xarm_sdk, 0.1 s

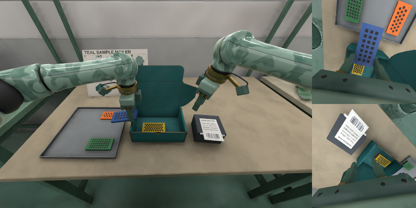R 531 -167 988, 7 17 -98, -76 65 5, 44. L 540 103 928, 0 1 -100, 100 4 0, 55. Base. Head 0 41. Camera 193 0 1283, 76 0 -66, 0 -100 0
right.set_servo_cartesian([531.3, -167.2, 988.5, 176.8, 10.2, -130.9])
right.set_gripper_position(340)
left.set_servo_cartesian([539.9, 102.9, 927.8, 179.9, -0.3, 92.4])
left.set_gripper_position(422)
base.move(0.0, 0.0, 0.0)
head.move(0.1, 40.9)

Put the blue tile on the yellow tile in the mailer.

right.set_servo_cartesian([538.6, -176.9, 1008.4, 176.6, 10.9, -115.1])
right.set_gripper_position(352)
left.set_servo_cartesian([540.0, 42.4, 927.1, 179.7, -0.4, 91.8])
left.set_gripper_position(341)
head.move(-0.1, 41.0)
